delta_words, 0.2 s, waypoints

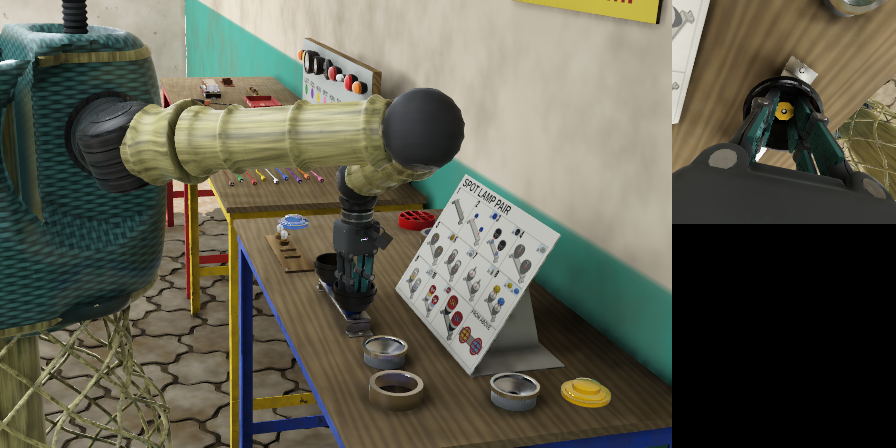R 57 675 1646, 0 100 1, -85 1 -52, 22. Base. Camera 751, 1 31 95, 100 -3 0

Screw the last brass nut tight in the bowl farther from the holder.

R right 2 ccw 27 tipright 1 open 7 B500500500
